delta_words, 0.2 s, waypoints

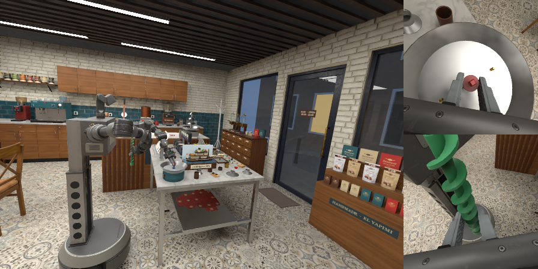R -527 408 1301, -69 57 44, 54 0 84, 25. L -220 540 1502, 52 83 -21, -38 0 -92, 26. Base. Camera 678, 1 16 99, 100 -7 0

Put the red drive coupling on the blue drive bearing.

R right 0 close 5 L down 7 close 11
